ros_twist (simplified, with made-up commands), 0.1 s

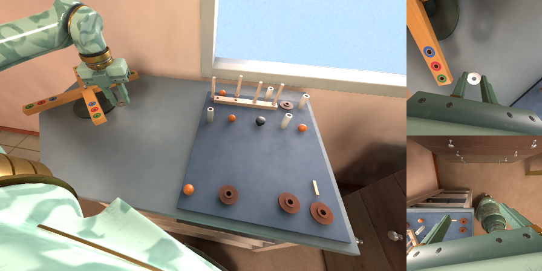R 390 -362 257, 0 1 -100, -84 -54 0, 110. L 385 464 103, 0 -1 -100, 62 -78 1, 29. Base. Head 30 52. Camera 171 38 433, 53 31 -79, 50 -87 0

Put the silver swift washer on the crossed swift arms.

right_twist: {linear: {x: 0.000, y: 0.000, z: 0.000}, angular: {x: 0.00, y: 0.00, z: 0.00}}
right_gripper: {position: 0.110}
left_twist: {linear: {x: 0.005, y: 0.234, z: 0.027}, angular: {x: -0.02, y: 0.03, z: 0.68}}
left_gripper: {position: 0.018}
cmd_vel: {linear: {x: 0.000, y: 0.000}, angular: {z: 0.00}}
head: {pan: 0.00, tilt: 0.00}
